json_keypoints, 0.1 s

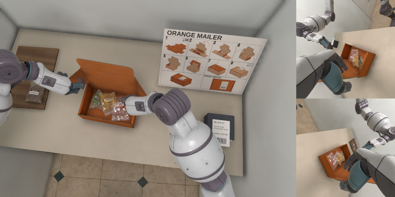R 783 -129 1094, 53 -3 -85, -19 97 -15, 43, tips 21 26 153, 30 89 155, 6 90 155. L 832 168 1095, 53 -5 -84, 35 92 16, 43, tips 21 -27 153, 30 -90 155, 6 -90 154. Base. Camera 533 -183 1895, 31 4 -95, 12 -99 0
{"right": {"points": [719.1, -125.3, 1195.4, 788.8, -159.5, 1098.6, 776.9, -98.4, 1088.9], "thumb": [20.8, 26.4, 153.2], "index": [30.2, 89.3, 154.7], "middle": [6.1, 90.1, 154.5]}, "left": {"points": [767.7, 174.8, 1195.9, 842.7, 197.5, 1099.7, 820.7, 139.3, 1089.5], "thumb": [21.2, -26.6, 152.8], "index": [30.1, -90.1, 154.8], "middle": [5.5, -89.8, 154.4]}, "base": [0.0, 0.0, 0.000]}

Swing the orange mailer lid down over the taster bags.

{"right": {"points": [747.3, -122.5, 1194.5, 816.6, -157.3, 1097.6, 804.8, -96.0, 1087.8], "thumb": [20.9, 26.1, 153.2], "index": [30.2, 89.4, 154.7], "middle": [6.1, 90.2, 154.5]}, "left": {"points": [769.7, 175.9, 1194.8, 844.6, 198.5, 1098.5, 822.5, 140.2, 1088.3], "thumb": [21.5, -26.4, 153.0], "index": [30.0, -90.9, 155.0], "middle": [5.3, -89.0, 154.6]}, "base": [0.1, 0.1, 0.000]}
